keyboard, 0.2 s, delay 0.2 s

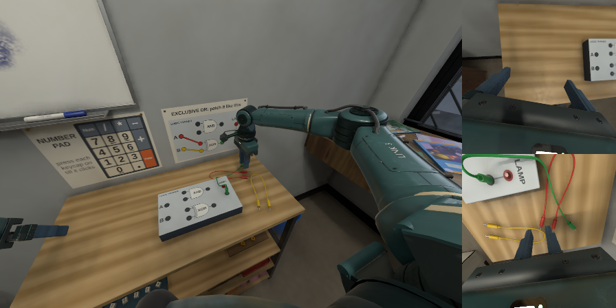R 55 408 506, 0 100 1, -41 -1 91, 26. L -429 330 167, -7 87 49, 99 0 13, 110. Base. Camera 1290, 0 58 81, 100 0 0

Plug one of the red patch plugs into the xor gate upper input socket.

R> d1 f11 w16 i5 l11 x1
